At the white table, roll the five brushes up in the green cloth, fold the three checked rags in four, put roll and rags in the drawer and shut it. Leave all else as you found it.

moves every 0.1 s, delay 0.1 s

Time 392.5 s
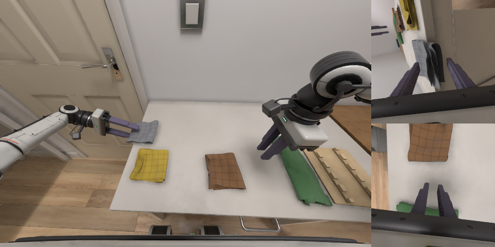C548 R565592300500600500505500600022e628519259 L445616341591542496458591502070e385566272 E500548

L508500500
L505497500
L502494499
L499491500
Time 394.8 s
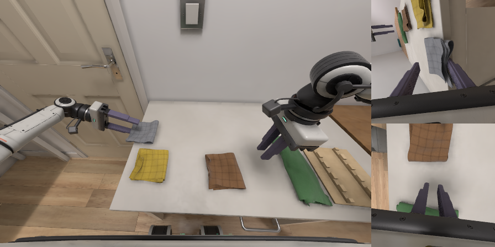C548 R565592300500600500505500600022e628519259 L448606341590542495458591502070e382563271 E500548

Le499497501
hold
hold
L499500500500500500492
hold
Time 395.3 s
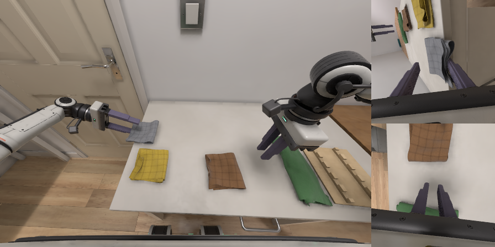C548 R565592299500600500505500600022e628519259 L448606341590542495458591502070e382562271 E500548

L500500500
hold
L500500500500500500492
L500500500500500499492
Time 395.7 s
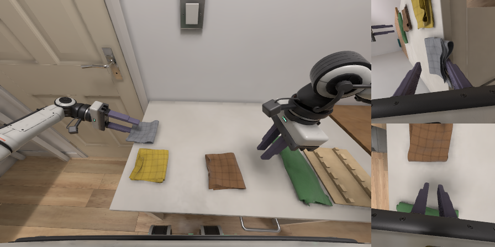C548 R565592300500600500505500600022e628519259 L448606341590542495458591502059e382562271 E500548

L500500500500500499492
L500500500500500500492
L500500500500500500492
L500500500500500500492
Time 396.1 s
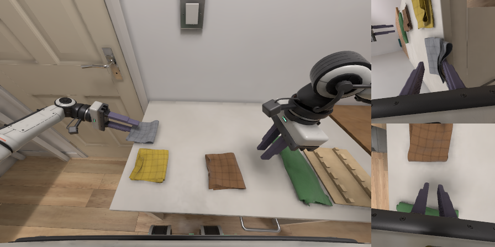C548 R565592300500600500505500600022e628519259 L448606341591542495458591502043e382562271 E500548

L500500500500500500492
L501500500500500500492
L500500500500500500492
L500500500500500500492
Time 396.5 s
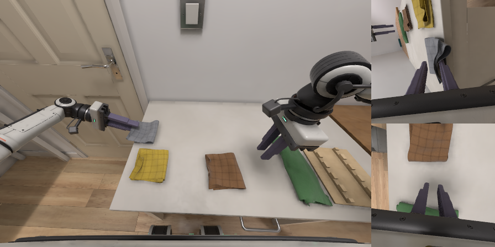C548 R565592300500600500505500600022e628519259 L448606341591542495458591502027e382562271 E500548

L500500500500500500492
L500500500500500500492
L500500500500500500492
L500500500500500500494
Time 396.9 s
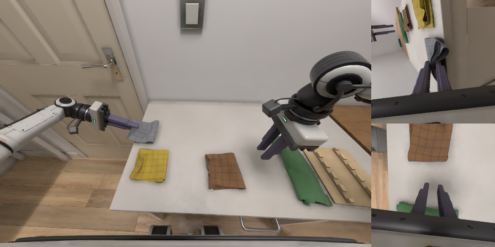C548 R565592300500600500505500600022e628519259 L448606341591542495458591502011e382562271 E500548

L500500500500500500496
L500500500500500500497
hold
hold
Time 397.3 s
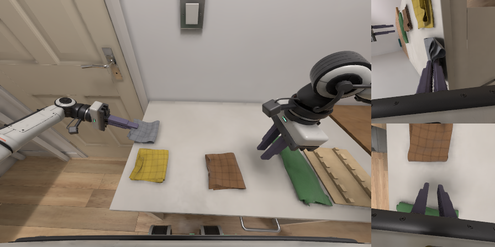C548 R565592300500600500505500600022e628519259 L448606341591542495458591502004e382562271 E500548

L499502500500500500497
L498505500
L498508500
L498508500
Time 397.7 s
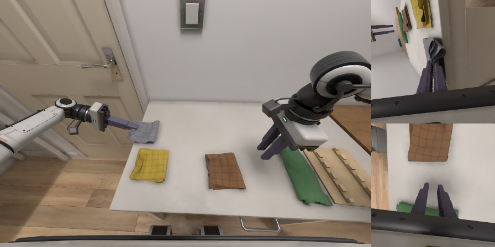C548 R565592300500600500505500600022e628519259 L448608341591542495459591502004e383563271 E500548

L497508500
L497507500
L498506500
hold
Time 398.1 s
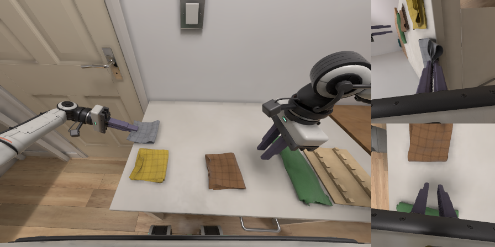C548 R565592300500600500505500600022e628519259 L446611341591542495458591502004e384564271 E500548

hold
hold
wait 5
L500499500501500501500
L501498500501500502500
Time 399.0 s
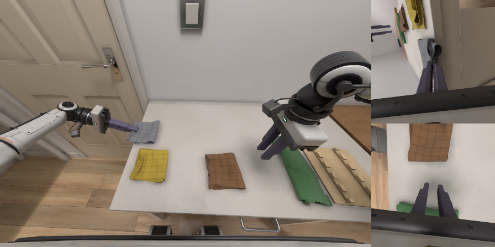C548 R565592300500600500505500600022e628519259 L446611341591542495458591502004e384564271 E500548

L501496500500500503500
L502494500500500504500
L503491500500500506500
L504489499500500507500
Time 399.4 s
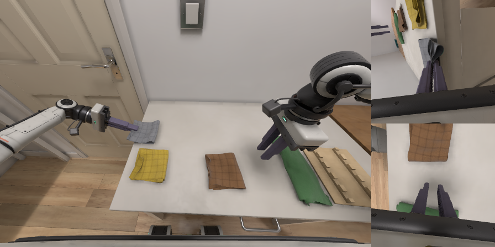C548 R565592299500600500505500600022e628519259 L447609341588547496454588503004e382561270 E500548

L504488500500500508500
L505487500500500509500
L505487499501501509500
L505487499501501509500
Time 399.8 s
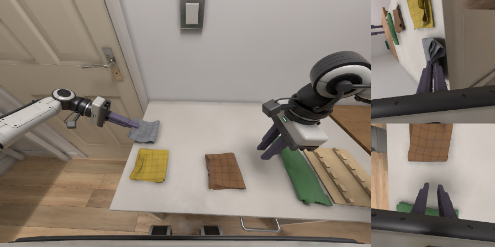C548 R565592299500600500505500600022e628519259 L449604341583556496444583503004e380557270 E500548

L506486499500500510500
L507486498500500512500e498482504
L508486497501500513500
L509485496501500513500
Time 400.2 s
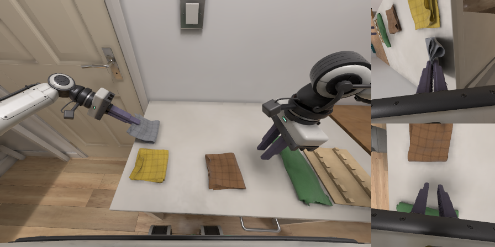C548 R565592299500600500505500600022e628519259 L452598340573568496432573504004e379551272 E500548

L510485496500500513500
L510485496500501514500
L510486496500501514500
L510486495500500514500
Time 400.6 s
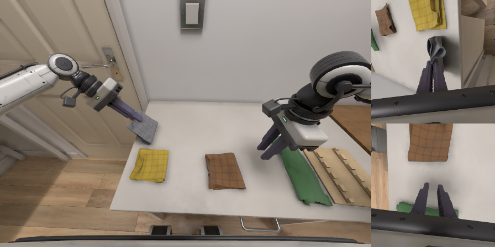C548 R565592300500600500505500600022e628519259 L456592339557582497418557505004e380544276 E500548

L510486495500500514500
L509487493501500513500
L509488491501499512500
L509490486500498511500
